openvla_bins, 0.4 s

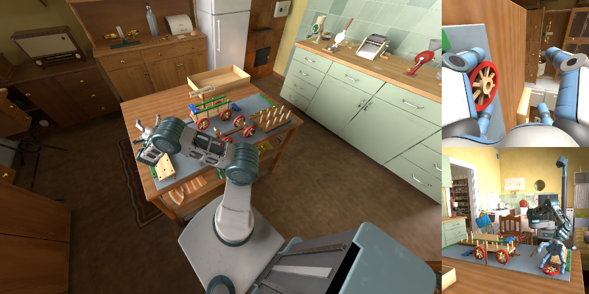R -417 -120 898, -39 -51 77, 56 -79 -24, 138, tips 0 -79 157, 79 0 158, 0 79 158, -78 0 157. Base. Camera 1489, 0 -62 -79

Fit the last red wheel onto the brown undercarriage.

128 129 130 128 128 128 190 128 140 128 119 128 127 128 120 127 139 128 127 128 128 128
